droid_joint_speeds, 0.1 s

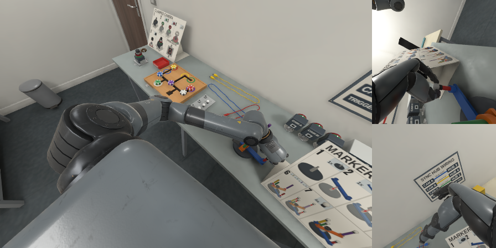R joints 7 68 38 126 -108 78 -82, 494 -276 500, 59 67 -45, 70 -70 -12, 96, tips 17 -13 122, 29 106 123, 6 107 125, -18 107 121. L joints 43 29 -64 107 63 -44 -52, 466 -150 93, 38 -32 -87, 44 89 -14, 5, tips 16 -30 123, 25 -58 125, 6 -45 63, -14 -43 57. Torso joints 741. Base. Head 37 57. Camera 105 42 632, 43 33 -84, 61 -79 0

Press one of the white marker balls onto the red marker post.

[0.00, 0.00, -0.01, -0.01, 0.00, -0.01, 0.00, 0.00, 0.000, 0.000, 0.000, 0.000, 0.000, 0.000, 0.000, 0.000, 0.000, 0.000, 0.000, 0.000, -0.01, -0.03, -0.02, -0.04, -0.06, -0.01, 0.06, 1.00, -0.013, 0.049, 0.010, 0.005, -0.044, 0.016, 0.000, 0.000, 0.000, 0.000, 0.000, 0.000, 0.000, 0.000, 0.000, 0.00, 0.00, 0.00]
